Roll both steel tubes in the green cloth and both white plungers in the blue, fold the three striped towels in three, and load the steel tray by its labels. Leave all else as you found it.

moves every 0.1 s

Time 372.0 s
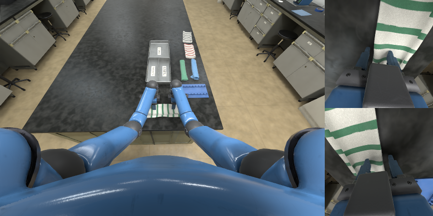C560 R523695370500600492499508600054e542635297 L484695368500600492500492400051e461635296 E500560

R500500498 L500500498
R500500498499500500497 L500500498499500500497
R500500498
R500500498500500500497 L500499499500500500497
R500500498 L500500498
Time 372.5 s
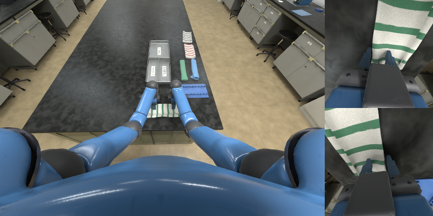C560 R523695369500600491499509600044e542635296 L484695367500600491500491400042e461635296 E500560

R500500498500500500497 L500500498
R500499498501500500500 L500499498502500500497
R500499499503500500500 L500499498503500500500
R500499499506500500500 L500499499505500500500
R500498499508500500497 L500498499507500500497
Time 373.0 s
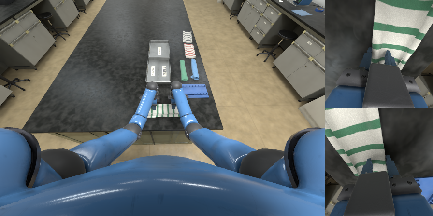C560 R523695368500600496499504600041e542637293 L484695367500600496500496400039e460637293 E500560

R500498499508500500500 L500498499509500500500
R499498499509500500497 L500498499509500500500
R500498499509500500500 L500498499509500500500
R500498499509501500500 L500498499509500500500
R500498499510500500500 L500498498509500500500
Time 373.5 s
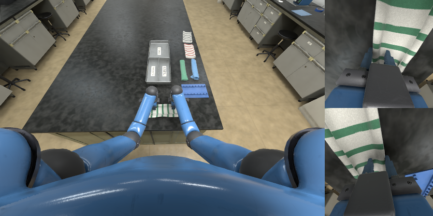C560 R523694368500599513500487599035e544643283 L484694366500599512500512401036e458643283 E500560

R500498498510500500500 L500498499510500500497
R500498498510500500500 L500498499510500500500
R500498499509500500497 L500498499509500500500
R500498500508500500500 L500498499508500501500
R500498500506500500500 L500499499506500500500
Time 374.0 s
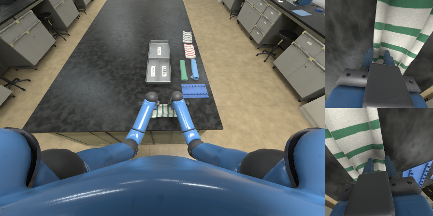C560 R523693367500595530499470595035e546647274 L484693366499596529500529404033e456646274 E500560

L500499500503500500500
L500500500501500500500
R500500500
hold
hold
hold
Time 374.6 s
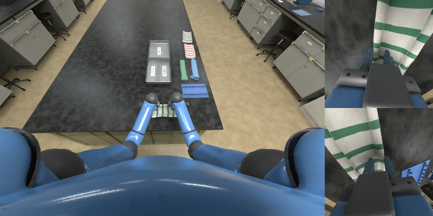C560 R523693367500595532499468595032e546647272 L484693366500595532500532405033e456647272 E500560

R500500499501500500500 L500500499501500500497
R500501499
R500502499501500500497 L500501499501500500500
R500502499501500500500 L500502499501500500500
R500501498501500500500 L500501498501500500497
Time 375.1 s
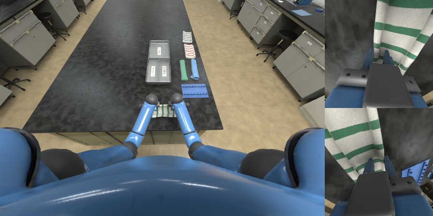C560 R523693367500594534500466594031e546647271 L484693365500594534500534406027e456647272 E500560

R500502498501500500500 L500501498
R500501499501500500497 L500501499501500500497
R500501498501500500500 L500501499
R500501498501500500497 L500501498501500500497
R500502498
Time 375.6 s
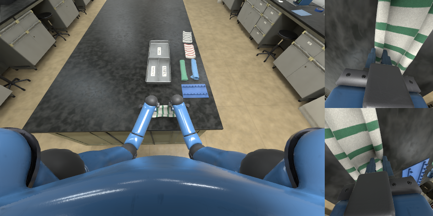C560 R523693366500593536500464593023e547648269 L484693364500593536500536407021e455648270 E500560

R500502499499500500497 L500501498499500500497
R500502498498500500500 L500502498498500500500
R500502498497500500497 L500501499497500500497
R500502498495500500500 L500502499496500500500
R501502499495500500497 L500502499495500500497
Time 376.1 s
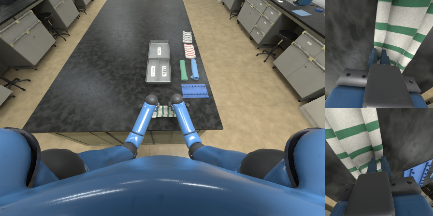C560 R523694365500595531500469595015e546648271 L484694364500595531500531405012e455647271 E500560

R501502498495500500500 L500501498495500500500
R500502498495500500497 L499501499495500500497
R500502499495500500500 L499502499495500500500
R501502500495500500497 L500501499495500500497
R501503499494500499500 L500501499495500500500
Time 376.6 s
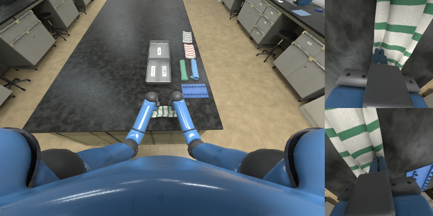C560 R523694364500597522499478597008e546646274 L484694363500598522500522402003e456646275 E500560

R501502499495500499497 L500501500495500501500
R501501499495500500500 L500500500496500501500
R501501499496500500500 L500501499497500500500
R501502499497500500500 L499501499497500500500
hold
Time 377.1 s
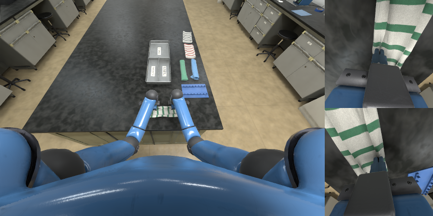C560 R523694364499599516499484599004e545645278 L484694362500599516500516401003e457645278 E500560

hold
hold
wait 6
R500499499 L500498500
R500495499 L500494499
R501492498 L500491498
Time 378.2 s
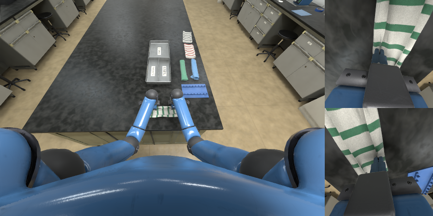C560 R523693363500599516499484599002e545645278 L484693362499599515500515401003e457645278 E500560

R501489497 L500489497501500500500
R500487496501501500500 L500486496
R500485495502500500500 L500485495501500500500
R500485494502500499500 L500485494502500500500
R500484492503500499500 L500484492503499500500
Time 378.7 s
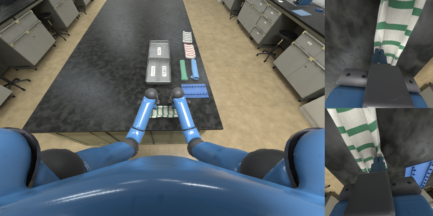C560 R523685361500598519499481598002e545646276 L484685359500598518500518402002e457646276 E500560

R500482489504500500500 L500483490504499500500
R500480487505500500500 L500481489505500500500
R500480488506500500500 L500479489506500500500
R500479490506500500500 L500478491506500500500
R500478494506500500500 L500479495506500500500
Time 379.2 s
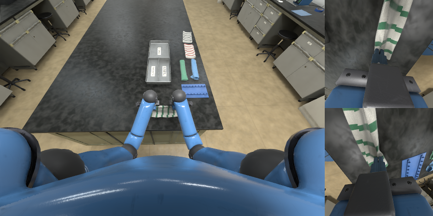C560 R523674355500596529499471596002e546648269 L484674354500596529500529404003e455648270 E500560

R500478499507500500500 L500478499507500501500
R500476502508500500500 L500476501508500501500
R500473502508500500500 L500473502508500500500
R500472502509500500500 L500472503509500500500
R500472503510500500500 L500472504510500500500
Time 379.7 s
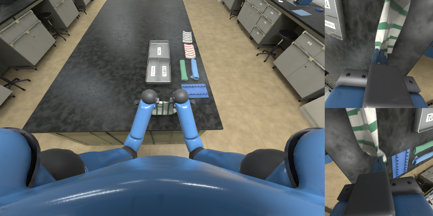C560 R523660356500590544499456590002e547649266 L484660355499590544500544410002e455648267 E500560

R500473503509500500500 L500473503510500500500
R500475502508500500500 L500475503509500500500
R500479502507500500500 L500479503507500500500
R499485502506500500500 L500484503505500500500
R500492501 L500491501503500500500
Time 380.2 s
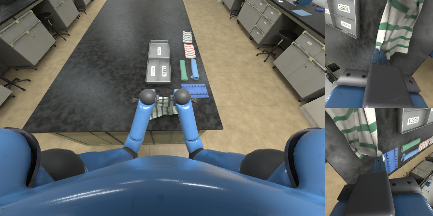C560 R523649357500583555499445583002e546649266 L484649356500583555500555417002e456648267 E500560

R500497500
hold
R500500500
hold
hold
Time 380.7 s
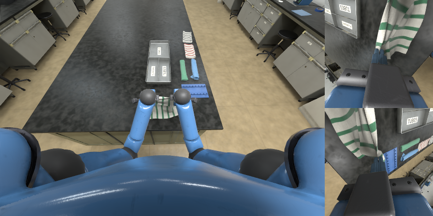C560 R523649357500583555499445583002e546649266 L484649356500583556500556417003e456648267 E500560

R501500500
hold
hold
R500500500
hold
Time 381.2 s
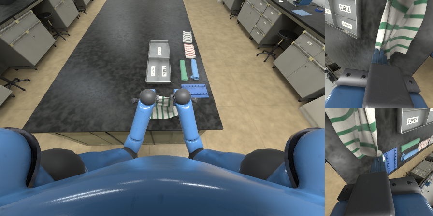C560 R523649357500583555499445583002e546649266 L484649356500583556500556417002e456648267 E500560

hold
hold
hold
hold
hold
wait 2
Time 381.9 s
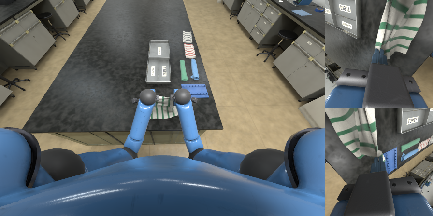C560 R523649357500583555499445583002e546649266 L484649356500583556500556417002e456648267 E500560

hold
R500500500501500500497 L500500500500500500497
hold
hold
R500500499500500500504 L500499500500500500504
hold
